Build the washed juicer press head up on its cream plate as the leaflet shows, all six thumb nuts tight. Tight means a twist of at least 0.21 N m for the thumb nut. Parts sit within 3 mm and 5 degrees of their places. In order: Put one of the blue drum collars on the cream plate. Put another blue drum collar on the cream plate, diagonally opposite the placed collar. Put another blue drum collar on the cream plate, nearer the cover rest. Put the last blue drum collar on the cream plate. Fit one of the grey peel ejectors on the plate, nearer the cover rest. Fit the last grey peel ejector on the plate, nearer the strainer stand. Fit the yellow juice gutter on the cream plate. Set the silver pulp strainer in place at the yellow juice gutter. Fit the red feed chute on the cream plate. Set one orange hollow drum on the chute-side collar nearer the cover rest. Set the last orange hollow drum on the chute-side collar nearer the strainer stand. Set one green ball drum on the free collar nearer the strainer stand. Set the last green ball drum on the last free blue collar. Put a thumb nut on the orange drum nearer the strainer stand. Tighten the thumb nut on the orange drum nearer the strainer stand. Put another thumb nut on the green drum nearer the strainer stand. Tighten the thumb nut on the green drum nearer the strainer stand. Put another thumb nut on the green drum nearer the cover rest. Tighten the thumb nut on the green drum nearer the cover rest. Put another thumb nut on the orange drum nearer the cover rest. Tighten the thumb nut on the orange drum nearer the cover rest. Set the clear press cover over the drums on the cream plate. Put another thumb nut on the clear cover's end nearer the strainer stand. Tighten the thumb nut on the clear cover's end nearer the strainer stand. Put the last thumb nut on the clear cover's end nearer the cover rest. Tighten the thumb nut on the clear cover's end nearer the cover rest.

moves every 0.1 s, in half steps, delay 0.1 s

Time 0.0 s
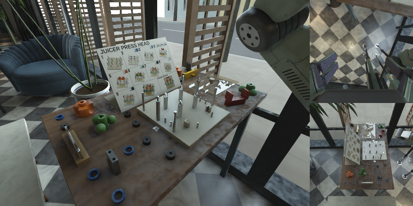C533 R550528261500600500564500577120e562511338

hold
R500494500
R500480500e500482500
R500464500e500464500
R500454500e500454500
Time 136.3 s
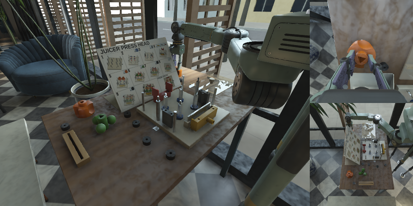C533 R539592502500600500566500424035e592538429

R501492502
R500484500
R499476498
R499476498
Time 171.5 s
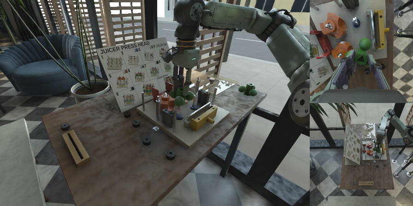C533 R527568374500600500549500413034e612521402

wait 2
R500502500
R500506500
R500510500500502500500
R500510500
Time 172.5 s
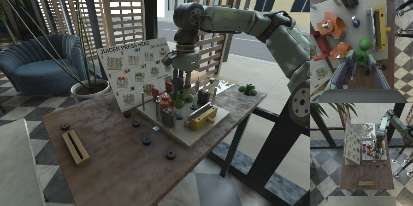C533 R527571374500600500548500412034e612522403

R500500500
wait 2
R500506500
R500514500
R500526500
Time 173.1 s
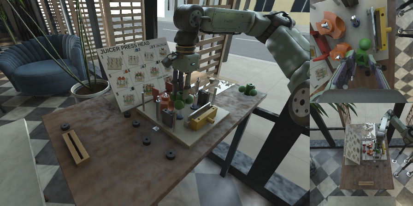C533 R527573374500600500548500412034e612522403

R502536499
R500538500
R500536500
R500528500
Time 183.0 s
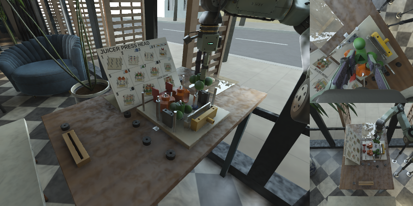C533 R548561392500600500499500400034e638514391

R492528497
R498522501
R500516500
R500510500
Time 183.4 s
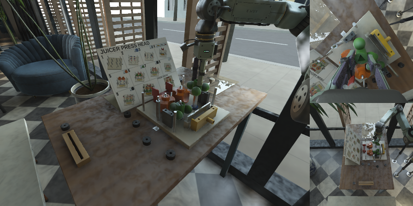C533 R547567391500600500498500400034e637516393

R500504500
R500502500
hold
hold
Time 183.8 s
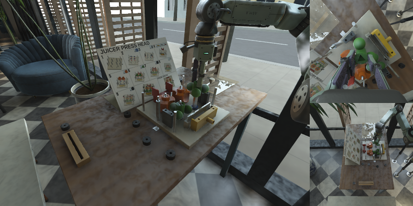C533 R547568391500600500498500400034e637517393

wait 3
R500500500502498499500
hold
R500500500500498500500
hold
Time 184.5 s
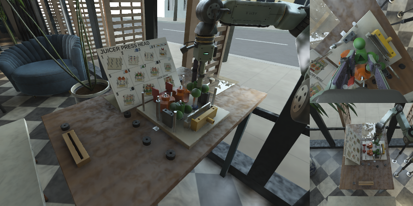C533 R547568391500600500499500400034e636516393

R500498500501498502500
hold
R502500499500498500500
R502502499
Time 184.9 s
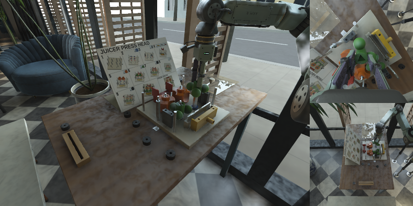C533 R547568391499600501500501400034e637517393

R500506500
R500508500
R500510500
R500510500
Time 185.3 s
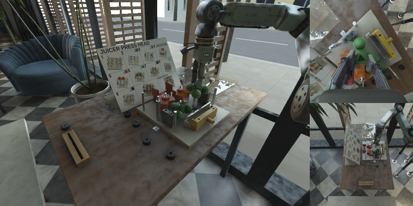C533 R547570391500600500501500400034e637517393

hold
hold
hold
R500506500
R500514500
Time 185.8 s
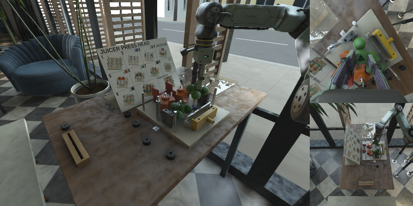C533 R547571391500600500501500400034e637518393

R500528500
R500536500
R500538500
R500536500
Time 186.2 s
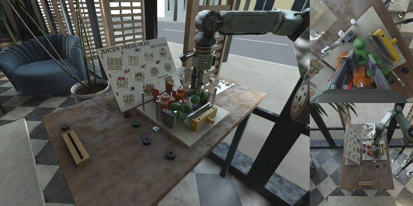C533 R547577391500600500501500400034e637520394

R500528500
R500522500500498500500
R500514500
hold
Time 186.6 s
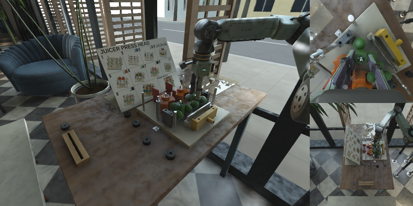C533 R547583391500600500502500400034e637523395

hold
R500504500500500500517
hold
hold
hold
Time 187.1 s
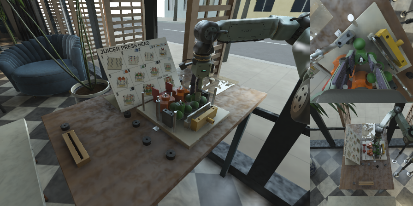C533 R547584392500600501502501400040e637523395

hold
hold
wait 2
R500488500
R499474498
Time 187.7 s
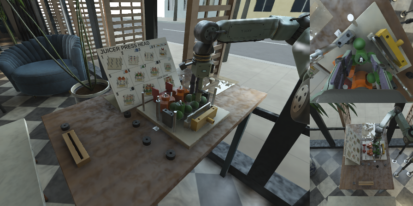C533 R547584391500600501502501400052e637523395

R497458497500498500500
R489448496500492500500
R465444490500476500500
R438444480500456500500
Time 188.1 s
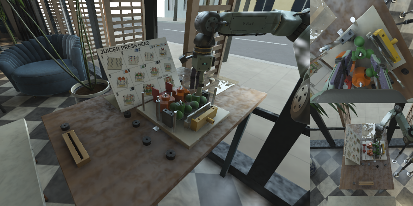C533 R546576391500600501504501400051e636520395

R421452472500444500500
R413462469499438498500
R408470467500434500500
R403478465500430500500
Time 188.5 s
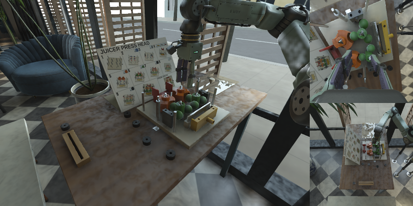C533 R530565386500600500542500409051e618517400

R404488467500430500500
R399498467501428502500
R404512467501430502500
R404526467501430502500
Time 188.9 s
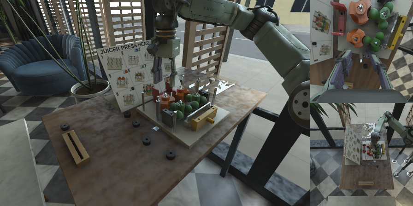C533 R509562378500600500582500443051e594519402

R412544470501438502500
R424560473501446502500
R437574478501454502500
R454582486501466502500
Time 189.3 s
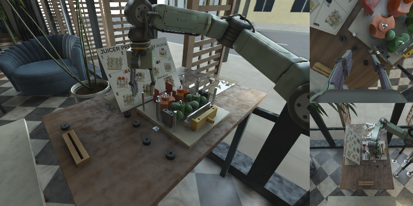C533 R489570371500600500599500488051e573526400

R472578493499480503500
R485570496499490503500
R495558498501496502500
R499548498
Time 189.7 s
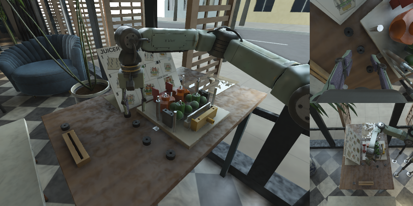C533 R482587369500600499600500506052e567535400

R500534500
R501524502
R501514502
R500508500
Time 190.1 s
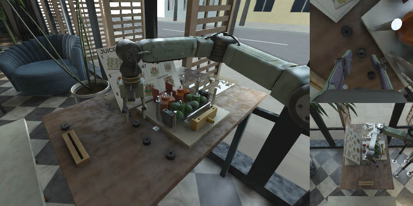C533 R482595369500600500600500507052e567538401

hold
hold
hold
R500508500500500500494
R500518500500502500500
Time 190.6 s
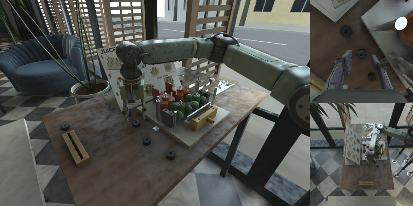C533 R482596369500600500600500506052e567539401

R500526500499504498500
R500530500499504498500
R500522500
R500512500
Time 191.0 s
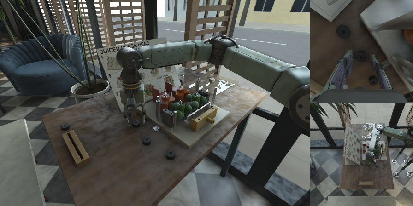C533 R482601369500600500600500504045e566541401

R500506500
R500502500
hold
hold
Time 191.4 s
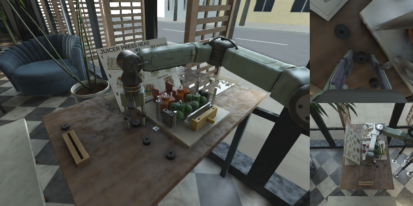C533 R482603369500600500600500504046e566542401

R500500500500500500475
hold
hold
hold
hold
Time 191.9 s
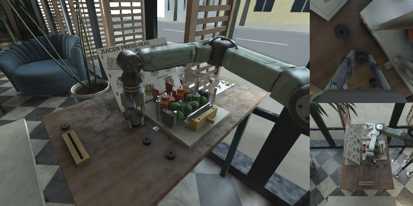C533 R482603369500600500600500504030e566542401

hold
hold
hold
R500496500
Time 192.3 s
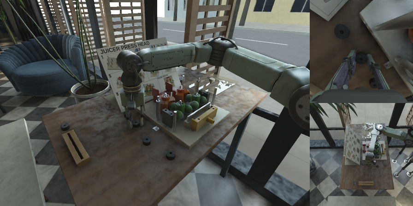C533 R482603369500600500600500504029e566542401

R500492500
R500486500
R500478500
R500478500
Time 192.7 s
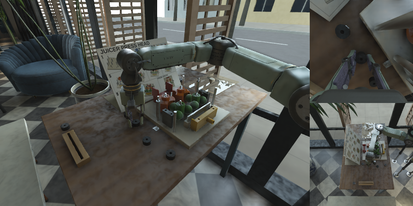C533 R482601369500600500600500504029e566541401

R500482500
R500490500
R500496500
hold
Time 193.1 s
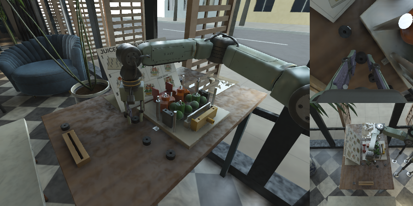C533 R482597369500600500600500504029e566539401

hold
hold
R500488500
R503474501500498500500
R510454507500490500500
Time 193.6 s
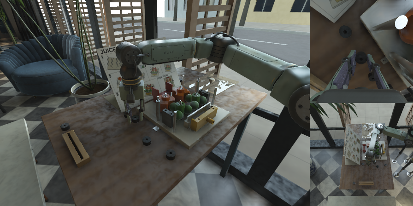C533 R482595369500600500600500504029e566539401

R520436515500478500500
R532432523500464500500
R541440527500452500500
R545452532500446500500
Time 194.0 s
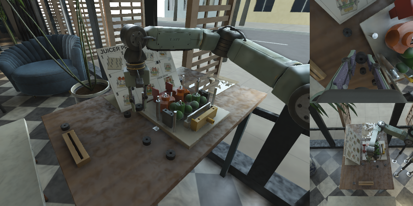C533 R487582373500600500597500525029e571534402

R549462535499446498500e551484510
R549470535499446498500e553474506
R548474533499444498500e553480506
R545482530502448499500e545498508
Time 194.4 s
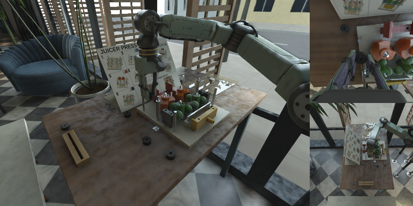C533 R498574380500600499578501562029e582530404

R542488529502452499500e544492504
R538492526499456498500e544480500
R536494525499460498500e542488501
R532498521500464500500
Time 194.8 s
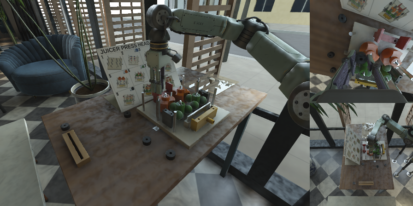C533 R507572386500600500552500586029e593527405

R528504518500468500500
R523508516500474500500
R517512512500480500500
R510514507499490498500
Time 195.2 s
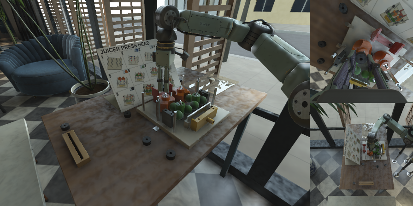C533 R513573390500600500531500595029e599529406

R503514503501496497500
R501512502502498499500
R500508500
R500504500
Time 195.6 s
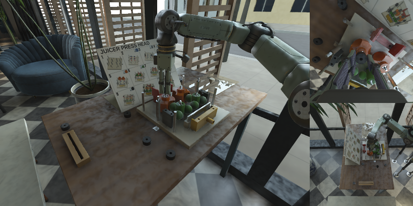C533 R514576390501600500528500596029e600531406

hold
hold
hold
R500504500498500501500
R500510500499500503500
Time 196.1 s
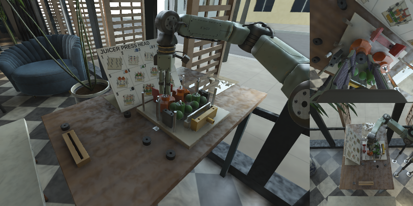C533 R513576390501600500528500596029e601531406

R498514501
R500514500
R500512500
R500510500
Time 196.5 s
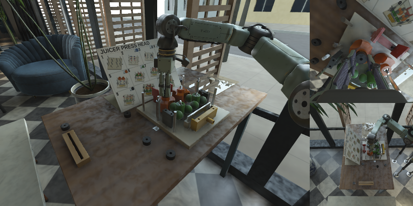C533 R513579390499600500528500596029e601533406

hold
hold
R500504500500516500500
R497502499500538500500
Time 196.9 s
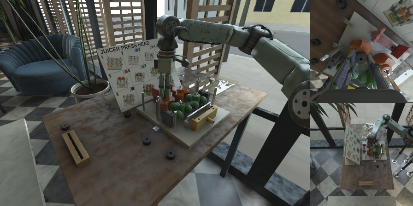C533 R513579391500600500529500596029e601534407

R497502499500566500500
R497502499500592500500
R497502499500604500500
R498502501498608501500
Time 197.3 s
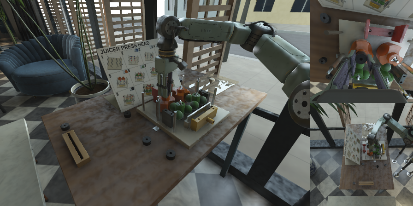C533 R513579390500600500575500567029e602530406

R498502501500608500500
R498502501500606500500
R498502501501606502500
R498502501500606500500
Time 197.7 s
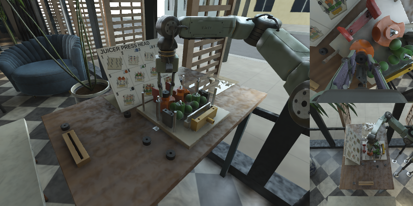C533 R513579390500600500600500493029e603524404

R498502501500606500500e500488496
R498502501501606502500e501494497
R498502501500606500500e501504502
R499502503500606500500e499506503
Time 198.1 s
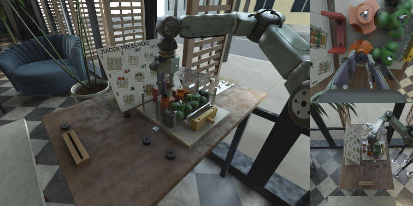C533 R513579390499600500565500424029e603521403

R501502502500608500500
R501502502500606500500e500502500
R501502502500608500500e498504501
R501500502500606500500e499496498
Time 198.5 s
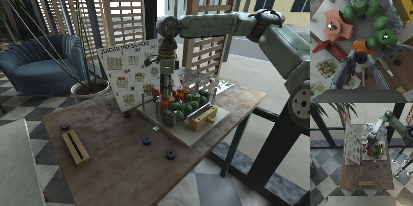C533 R513579390499600500489500401029e603521403

R501500502500604500500e498502501
R501500502500606500500
R502500499500606500500e499506503
R502500499500604500500e499508503
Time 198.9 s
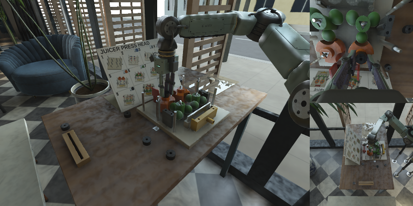C533 R513580390499600500421500438029e603520403

R502500499498606501500e499496498
R502500499498606501500e501506502
R502500499498606501500
R502500499498604501500e500500500
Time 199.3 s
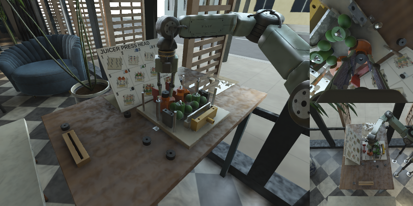C533 R513580391500600500401500513029e603521403

R502500499500606500500e501506502
R501500497500600500500
R501500497498578501500
R499500498498548501500
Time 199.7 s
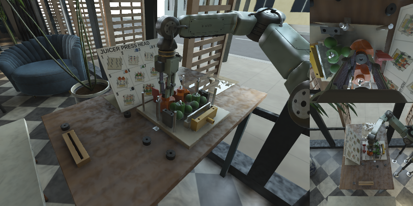C533 R513580391500600500437500578029e603520403

R499500498500524500500
hold
hold
R499500498500500500510
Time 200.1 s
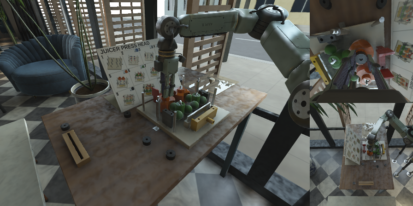C533 R513580391500600500451500587029e603517402

hold
hold
hold
R500500500500496500500
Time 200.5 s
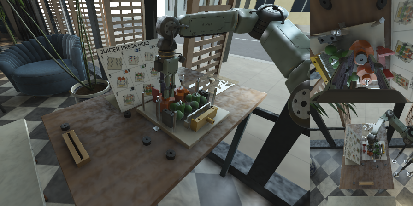C533 R513580390500600500451500587039e603517402

R500500500500482500500
R500500500500464500500
R500500500500434500500
R500500500500408500500e497536512
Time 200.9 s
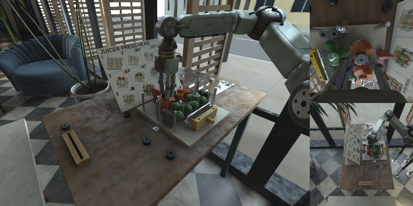C533 R513580390500600500434500575039e603518402

R500500500500396500500
R500500500500390500500
R500500500502390499500
R500502500502392499500
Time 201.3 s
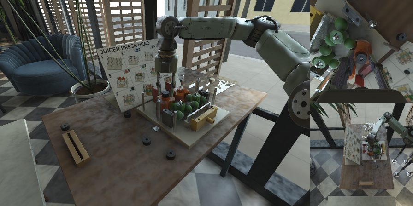C533 R513580390500600500400500506039e603526405

R500500500500392500500
R500500500500390500500
R500500500500392500500e494530507
R500500500500392500500e499510503
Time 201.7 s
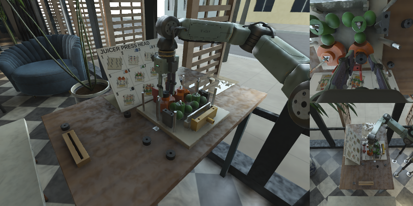C533 R513580390499600500427500432039e602531406

R500502500500392500500e502494499
R500500500502392499500
R500500500500392500500
R500500500500390500500e502498499
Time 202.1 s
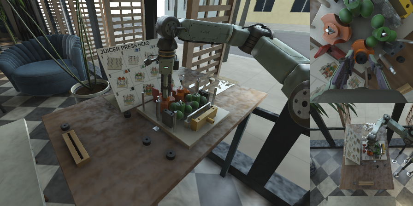C533 R513580390500600500499500400039e601533406

R500500500500392500500
R500498500500392500500e501508502
R500500500500392500500e502496499
R500500500500390500500e504490498
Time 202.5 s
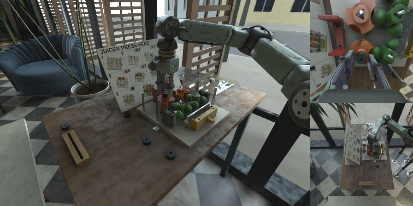C533 R513580390499600500573500431039e601534407

R500500500500392500500
R500500500500394500500e496508502
R500500500500390500500e504490498
R500500500501394502500
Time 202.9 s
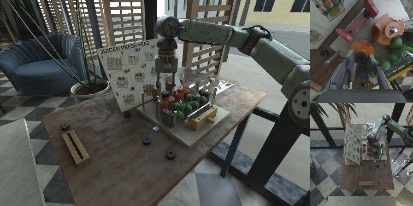C533 R513580390500600499600500507039e601534407

R500500500501394502500
R500502500500396500500e501488497
R500500500502420499500
R500498500502448499500
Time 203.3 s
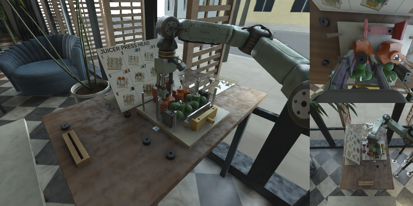C533 R513580390500600500568501574039e601533406

R500500500500474500500
hold
R500500500
R500500500500502500481
hold
